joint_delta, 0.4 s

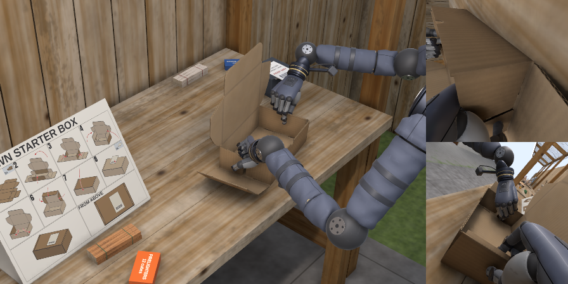R joints 50 15 -45 58 93 -74 -75, 578 -17 56, -4 29 -96, -8 95 29, 0, tips 16 34 123, 17 52 123, 7 45 62, -10 43 56, -22 42 51. L joints 15 35 -24 99 44 -47 -80, 590 230 24, 73 23 -64, -15 97 18, 0, tips 18 -35 107, 20 -49 107, 6 -46 63, -10 -43 56, -22 -42 51. Torso joints 734. Base. Camera -267 1485 1180, 49 -65 -58, -80 -60 1

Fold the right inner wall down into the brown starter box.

R519480450485433510540500t504529486i505476487m500500501r500500500l500500500 L504498497488504504493501t503479485i503515489m500501500r500500500l500500500 T499
